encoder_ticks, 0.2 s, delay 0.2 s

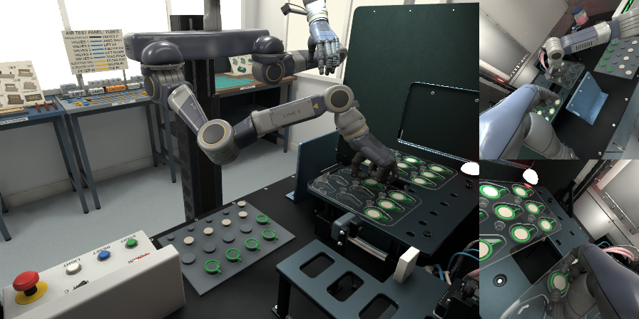R joints -5 73 -54 58 38 -76 27, 627 87 939, 0 0 -100, 92 40 0, 17, tips 18 24 107, 17 68 108, 6 45 62, -10 42 56, -22 42 51. L joints 75 103 -27 116 117 -103 31, 310 212 1175, 0 0 -100, -89 47 0, 96, tips 15 12 123, 21 -106 124, 4 -106 125, -13 -107 122, -28 -104 102. Torso joints 519. Base. Camera 937 -563 1323, -72 54 -44, 60 80 0
1991,2876,1436,2709,2476,1186,2355,17,18,24,107,17,68,108,6,45,62,-10,42,56,-22,42,51,2897,3222,1736,3365,3380,877,2398,96,15,12,123,21,-106,124,4,-106,125,-13,-107,122,-28,-104,102,519,0,0,2048

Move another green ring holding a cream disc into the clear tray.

1993,2875,1436,2708,2475,1189,2353,20,17,22,107,17,70,108,7,44,63,-11,42,56,-21,41,51,2897,3222,1736,3365,3380,877,2399,96,15,12,123,21,-106,124,4,-106,125,-13,-107,122,-28,-104,102,519,0,0,2048
